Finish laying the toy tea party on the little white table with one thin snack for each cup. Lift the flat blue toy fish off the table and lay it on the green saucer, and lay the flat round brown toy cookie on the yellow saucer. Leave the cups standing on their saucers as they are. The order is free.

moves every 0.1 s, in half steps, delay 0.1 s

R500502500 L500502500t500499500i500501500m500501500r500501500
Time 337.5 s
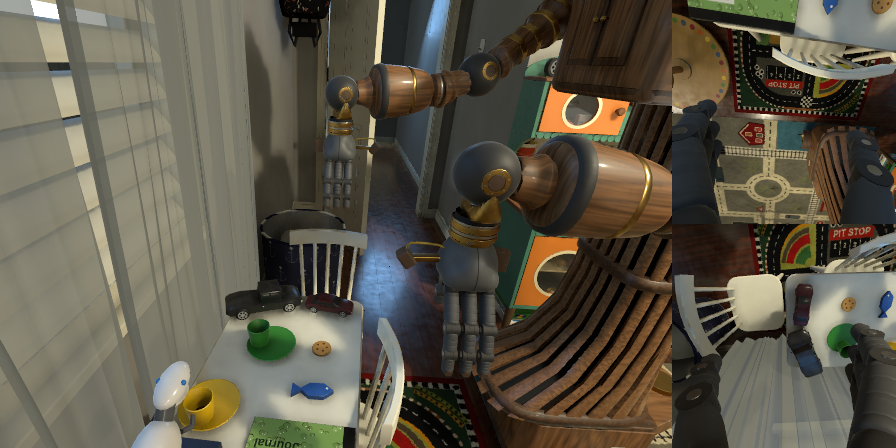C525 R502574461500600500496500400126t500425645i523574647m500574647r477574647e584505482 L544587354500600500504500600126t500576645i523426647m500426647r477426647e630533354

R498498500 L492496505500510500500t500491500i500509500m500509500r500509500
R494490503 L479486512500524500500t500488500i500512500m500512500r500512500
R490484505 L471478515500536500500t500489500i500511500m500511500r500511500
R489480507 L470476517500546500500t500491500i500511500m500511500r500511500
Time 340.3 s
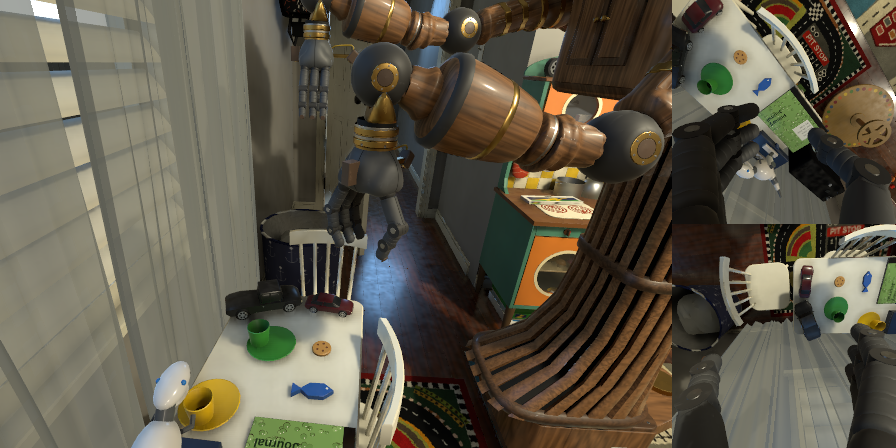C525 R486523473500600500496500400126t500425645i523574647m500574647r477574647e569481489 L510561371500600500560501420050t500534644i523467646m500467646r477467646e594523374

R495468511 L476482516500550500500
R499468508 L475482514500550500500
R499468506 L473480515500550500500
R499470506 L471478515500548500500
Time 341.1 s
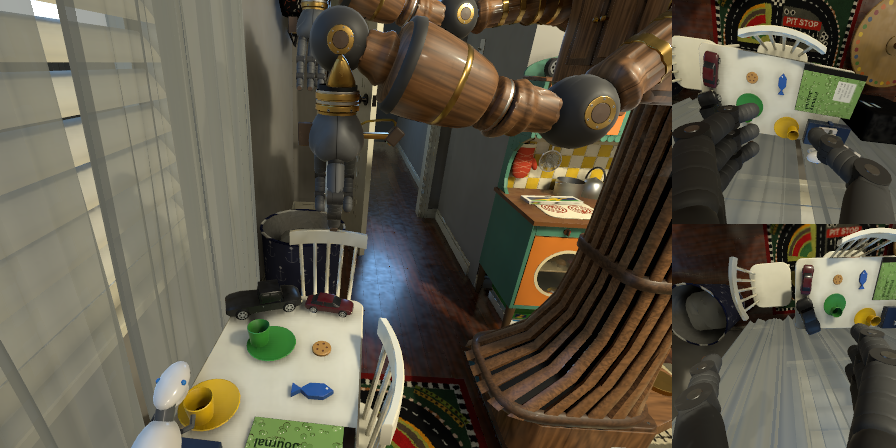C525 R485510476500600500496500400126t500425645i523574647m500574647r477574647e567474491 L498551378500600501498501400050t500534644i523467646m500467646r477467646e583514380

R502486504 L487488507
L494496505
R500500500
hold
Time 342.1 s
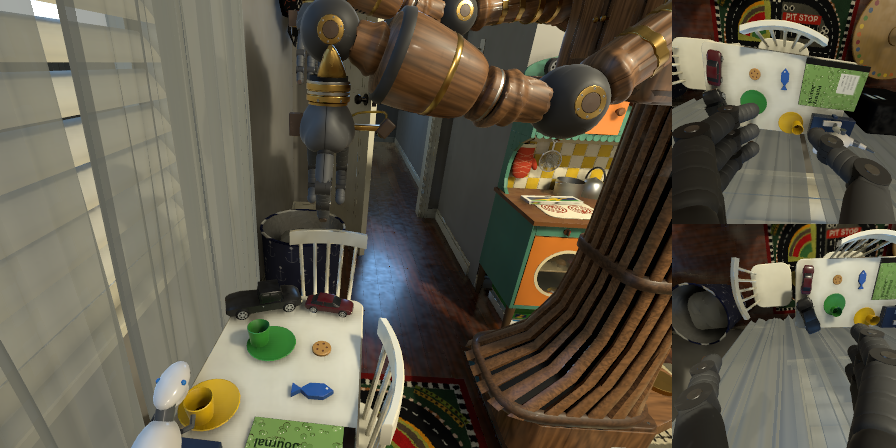C525 R485508477500600500496500400126t500425645i523574647m500574647r477574647e567473491 L496550379500600501497501400050t500534644i523467646m500467646r477467646e580511381

hold
R502504500 L500502500
R502508500e500504500 L500508500e496504500
R500516500e498510500 L500516502e498512500
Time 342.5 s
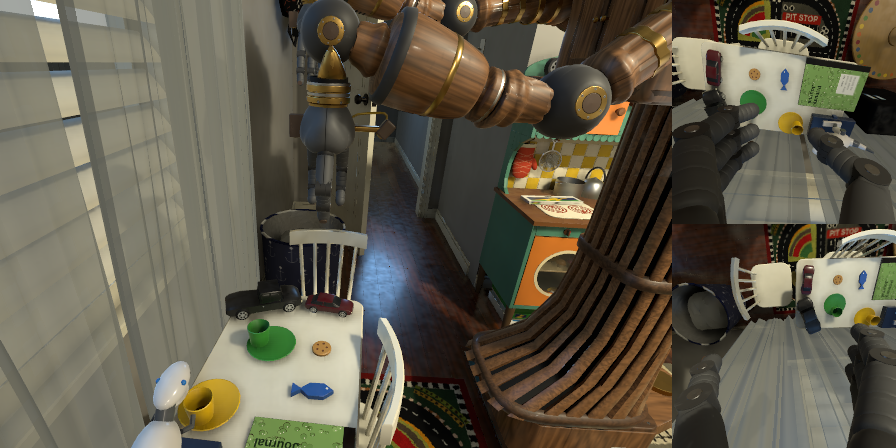C525 R485509477500600500496500400126t500425645i523574647m500574647r477574647e567474491 L496550379500600501497501400050t500534644i523467646m500467646r477467646e580511381

R500522500e498516500 L502524502e498520500
R500530500e498524500 L500530500e498526500
R500536500e498532500 L500536500e496532498
R500542500e500536500 L500540500e498538500
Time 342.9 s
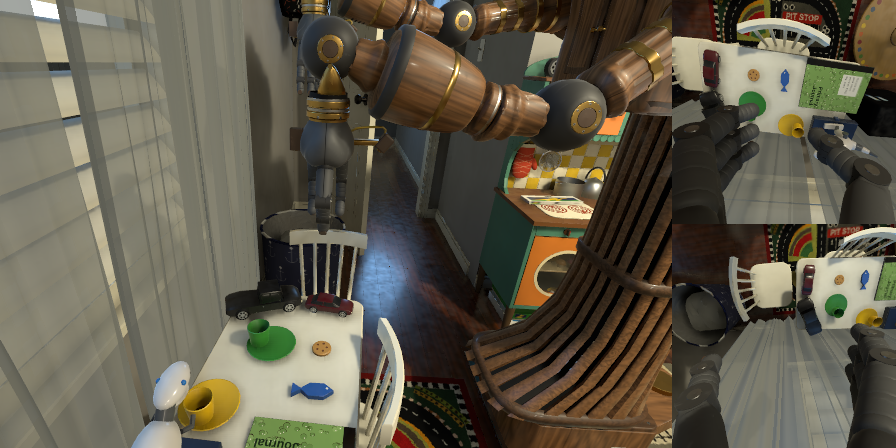C525 R485515477500600500496500400126t500425645i523574647m500574647r477574647e567480491 L496557379500600501497501400050t500534644i523467646m500467646r477467646e580518382

R500546500e500540500 L500546500e498540500
R502554500e500544500 L500554500e500540500
R502548500e500540500 L502548500e500538500
R500540500e500534500 L502540500e498536500
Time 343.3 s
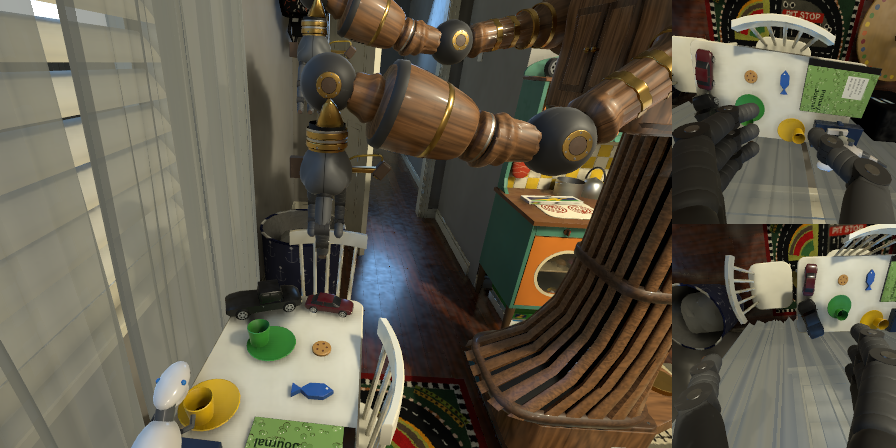C525 R485525477500600500496500400126t500425645i523574647m500574647r477574647e567488491 L496566379500600501497501400050t500534644i523467646m500467646r477467646e580525382

R500538500e498532500 L500538500500500500500e498536500
R502540500e498536500 L500540500e496538500
R502542500e500538500 L500542500e498538500
R500540500e500534500 L500540500e498536500
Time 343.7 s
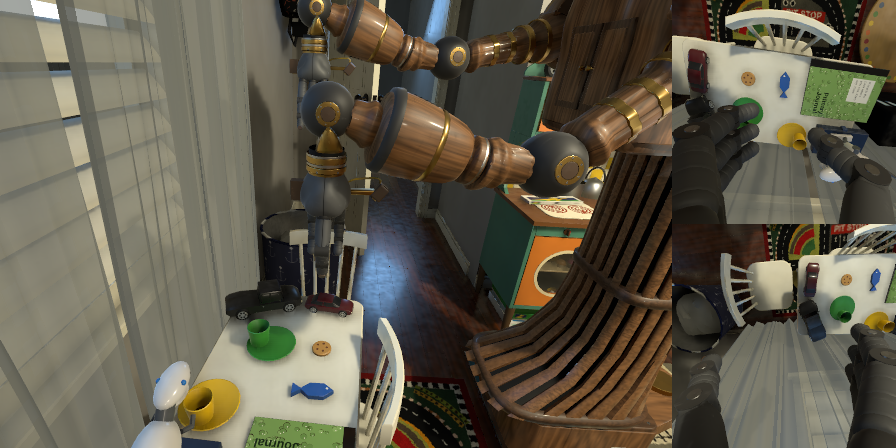C525 R485533477500600500496500400126t500425645i523574647m500574647r477574647e567496491 L496575379500600501497501400050t500534644i523467646m500467646r477467646e580533382

R500536500e498532500 L500538500e498536500
R502540500e498536500 L500540500e498538500
R502542500e500538500 L500540500e498538500
R500540500e498536500 L500538500e498538500
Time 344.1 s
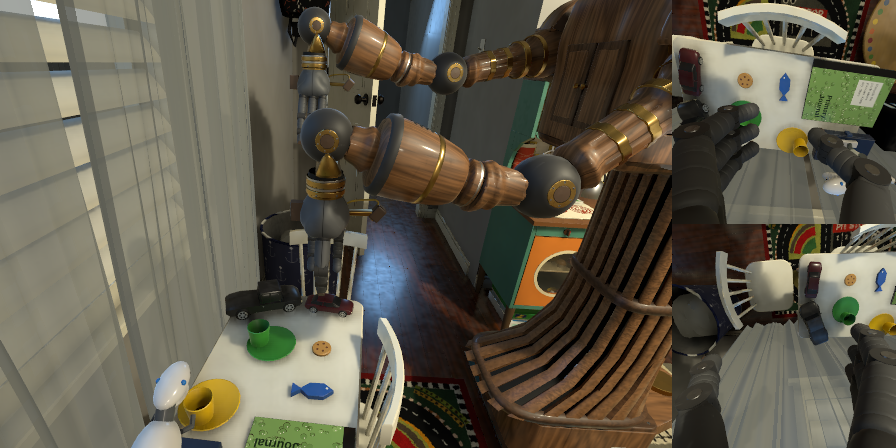C525 R485542477500600500496500400126t500425645i523574647m500574647r477574647e567505491 L496583379500600501497501400050t500534644i523467646m500467646r477467646e580542382

R500542500e498536500 L500542500e498540500
R502544500e500538500 L502546500e500540500
R502538500e500536500 L502540500e498538500
R500540500e500536500 L500540500e498538500
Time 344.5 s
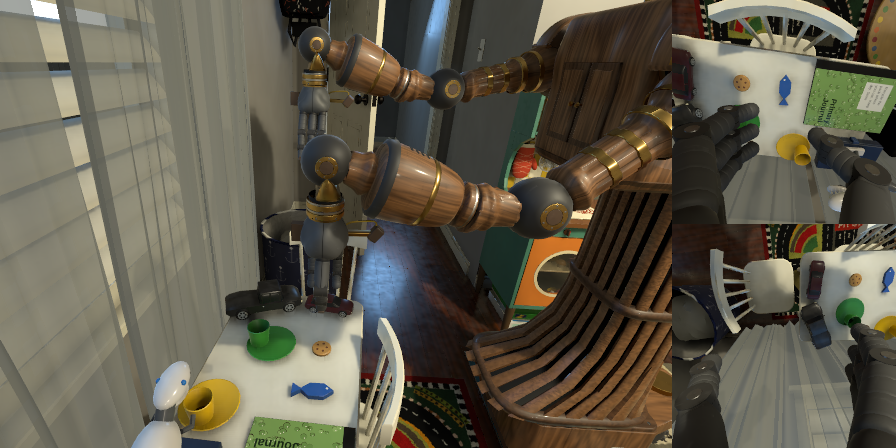C525 R486552477500600500496500400126t500425645i523574647m500574647r477574647e567516491 L496594379500600501496501400050t500534644i523467646m500467646r477467646e580553382

R498544498e498534500 L500542498e498538498
R498542498e498532500 L500542498e498538498
R500542500e498536500 L500542500e498538498
R502542500e500538500 L500540500e498538500
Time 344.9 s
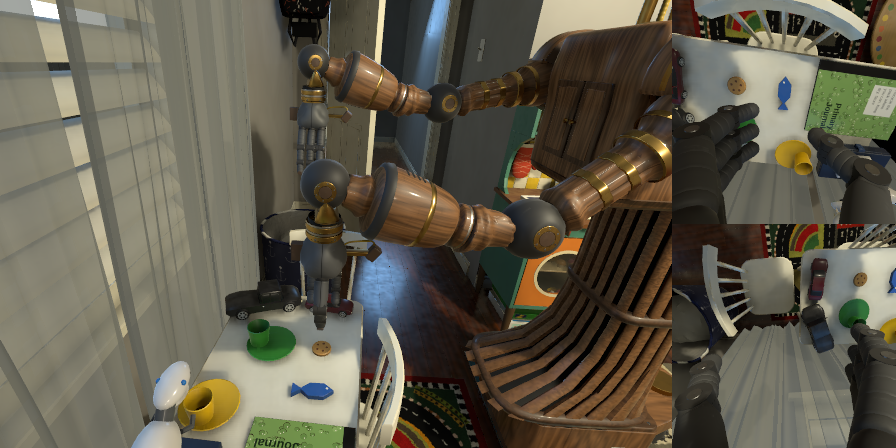C525 R485561477500600500496500400126t500425645i523574647m500574647r477574647e567525491 L496603379500600501497501400050t500534644i523467646m500467646r477467646e580562382

R502540502e500540500 L500540502e498538500
R502540502e500540500 L500542502e500540500
R502544502e500540500 L502544502e500540500
R500542500e500536500 L502540500e500538500
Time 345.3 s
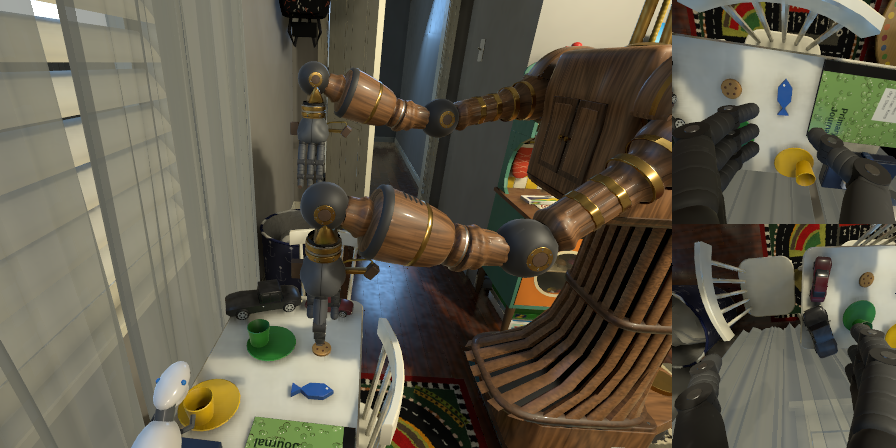C525 R485569477500600500496500400126t500425645i523574647m500574647r477574647e567532491 L496610379500600501497501400050t500534644i523467646m500467646r477467646e580569382

R500540500e498534500 L500540500e498536500
R502540500e500536500 L500542500e498536500
R502538500e500534500 L500538500e498536500
R500540500e498534500 L500540500e498536500
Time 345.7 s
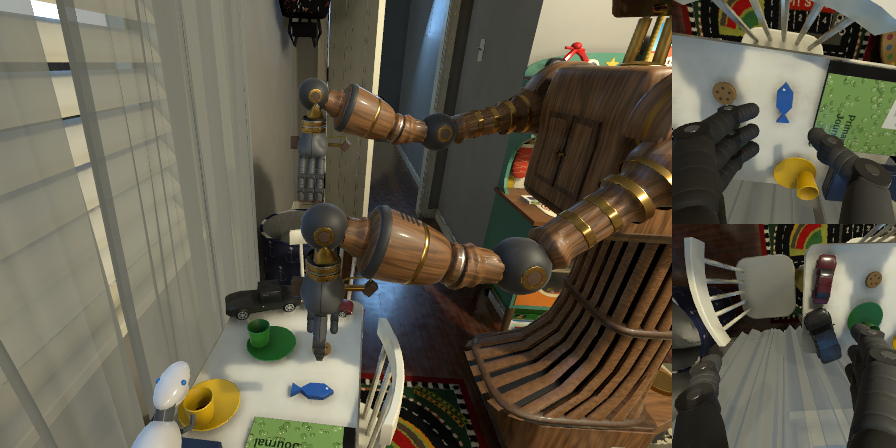C525 R485578477500600500496500400126t500425645i523574647m500574647r477574647e567541491 L496619379500600501497501400050t500534644i523467646m500467646r477467646e580578382

R500538500e498534500 L500538500e498538500
R500542500e498536500 L500542500e498540500
R500542500e500538500 L500542500e498540500
R500542500e500538500 L500544500e498540500
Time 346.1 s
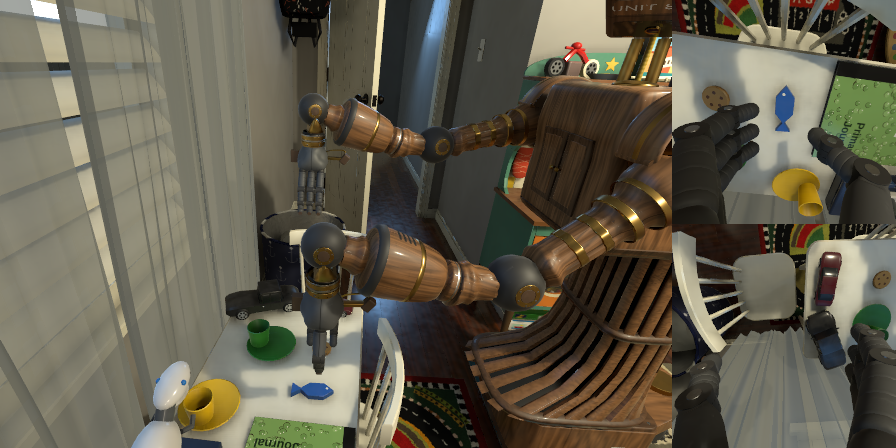C525 R485586477500600500496500400126t500425645i523574647m500574647r477574647e567549491 L496628379500600501497501400050t500534644i523467646m500467646r477467646e580586382

R500542500e500538500 L500542500e498540500
R502540500e498536500 L500538500e498540498
R502532500e498532500 L500532500e498538498
R500524500e498524500 L502526500e498530498
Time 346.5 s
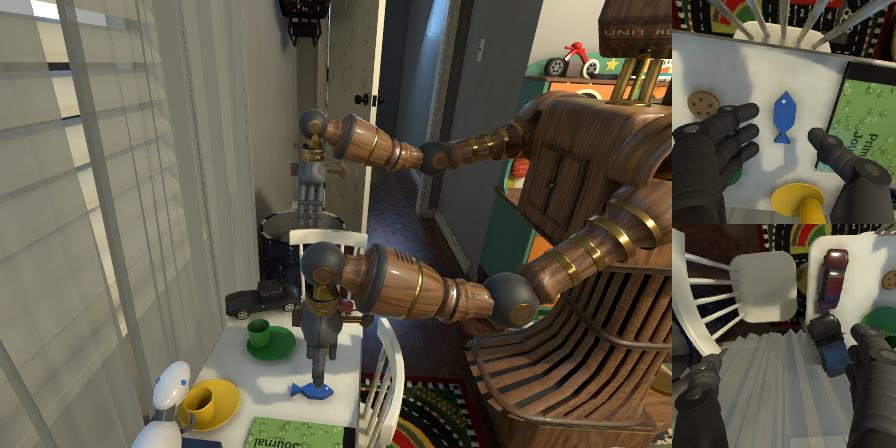C525 R485595477500600500496500400126t500425645i523574647m500574647r477574647e567559491 L496636379500600501496501400050t500534644i523467646m500467646r477467646e580596382

R500518500e498514500 L502520500e498518500
R500512500e500506500 L500512500e498508500
L500506500
hold
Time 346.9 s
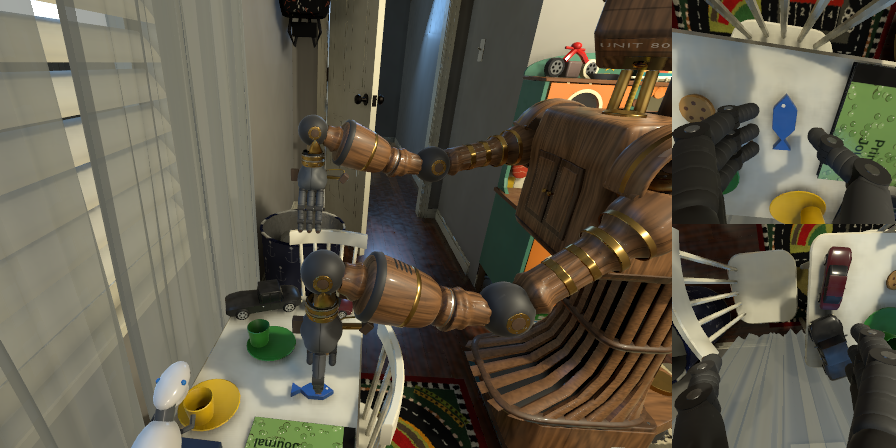C525 R485598477500600500496500400126t500425645i523574647m500574647r477574647e567563491 L496639379500600501497501400050t500534644i523467646m500467646r477467646e580601382

hold
hold
L500516500
L500530498
L500536498
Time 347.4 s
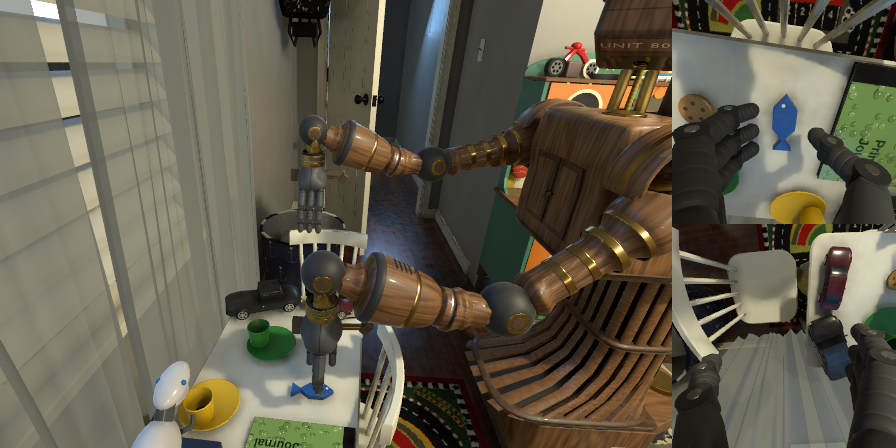C525 R485598477500600500496500400126t500425645i523574647m500574647r477574647e567563491 L496642379500600501497501400050t500534644i523467646m500467646r477467646e580601382

L498534498
L500532500
L500526500
L500522500
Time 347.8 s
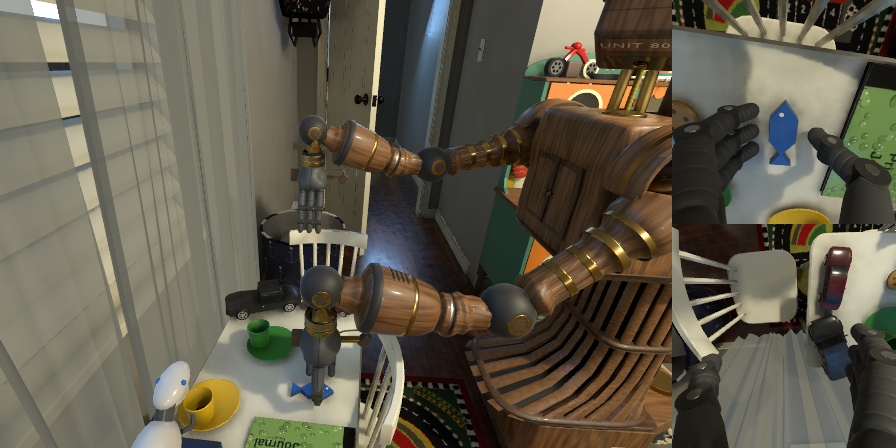C525 R485598477500600500496500400126t500425645i523574647m500574647r477574647e567563491 L495648379500600501497501400050t500534644i523467646m500467646r477467646e580602382

L500516500
hold
hold
Lt500501501
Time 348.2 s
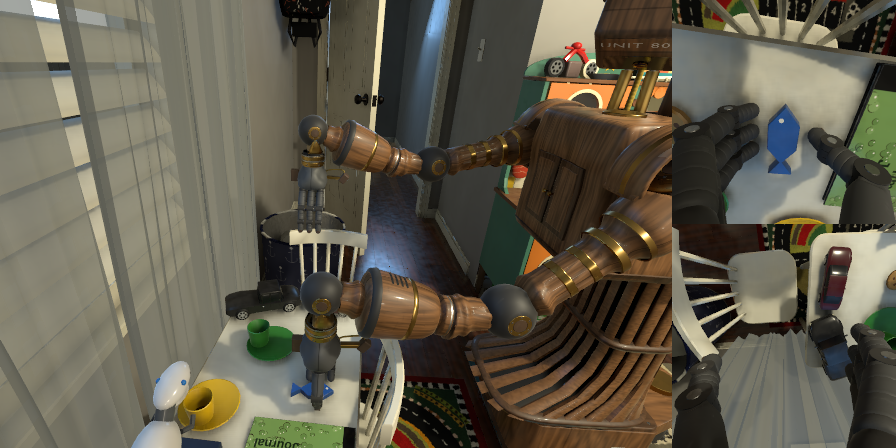C525 R485598477500600500496500400126t500425645i523574647m500574647r477574647e567563491 L495650379500600501497501400050t500534645i523467646m500467646r477467646e581602382

hold
Lt500497501i500504501m500504501r500504501
Lt500489500i500511500m500511500r500511500
Lt500488500i500512500m500512500r500512500
L502508500t500488500i500512500m500512500r500512500
Lt500498500i500501500m500501500r500501500
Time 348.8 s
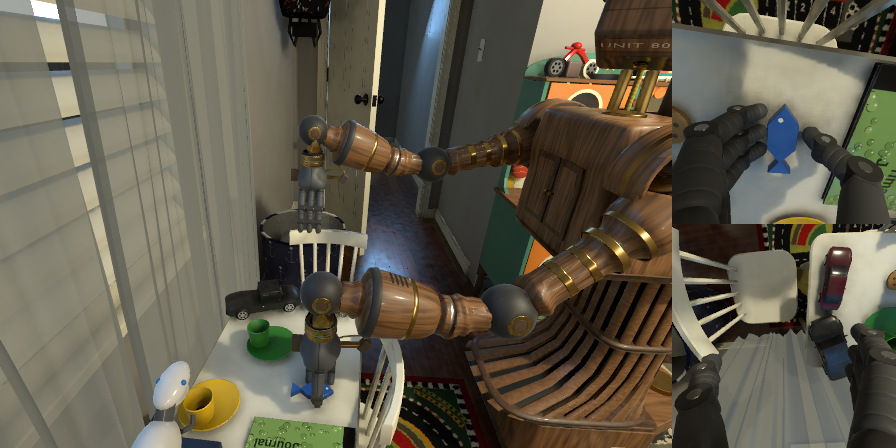C525 R485598477500600500496500400126t500425645i523574647m500574647r477574647e567563491 L495650378500600500497500400032t500526645i523476647m500477647r477477647e581602382

Lt500495498i500501499m500502499r500501499
Lt500492497i500501499m500503499r500502499
Lr500503499
Li500502499m500504499r500504499
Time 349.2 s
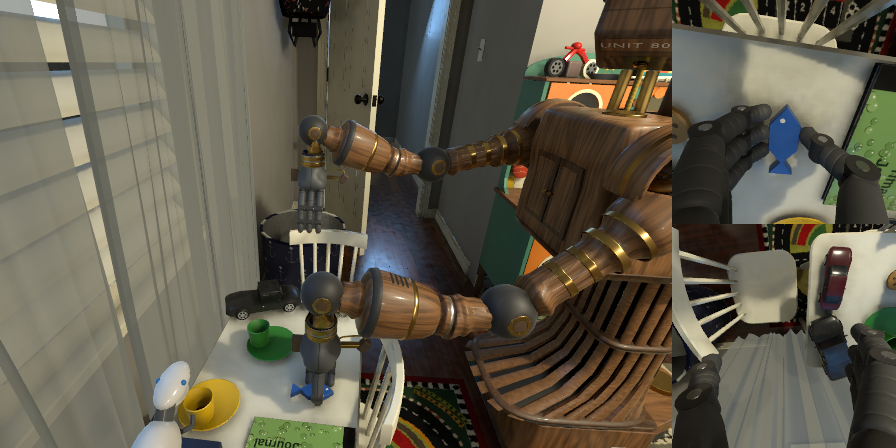C525 R485598477500600500496500400126t500425645i523574647m500574647r477574647e567563491 L495650379500600500496500400028t500524644i523479646m500478646r477478646e581602382

Li500502500
Lt500494499
R500502500
R500504502
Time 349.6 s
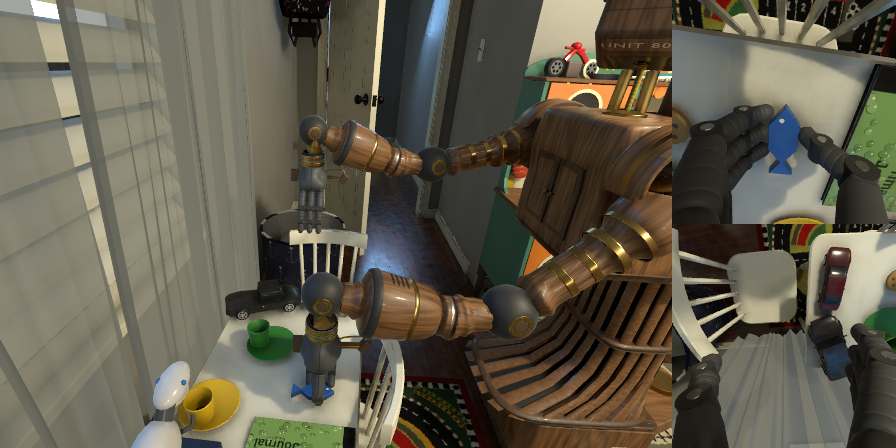C525 R485598477500600500496500400126t500425645i523574647m500574647r477574647e567563491 L496650378500600501497501400028t500523644i523481646m500478646r477478646e581602382

hold
R500502502 L500504502
L500494502
L500478502
